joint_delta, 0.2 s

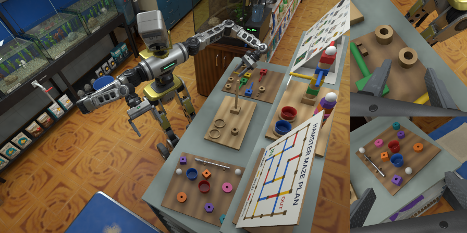R joints 102 85 -73 133 -107 76 49, 434 -320 245, 77 0 -64, 0 -100 0, 110. L joints 69 93 -82 89 -44 100 -115, 277 412 67, -27 -72 -64, -94 35 0, 54. Torso joints 366. Base. Camera 1071 -462 1010, -60 27 -75, 55 82 -16

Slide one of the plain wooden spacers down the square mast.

L494504495517501483502500 B500500500
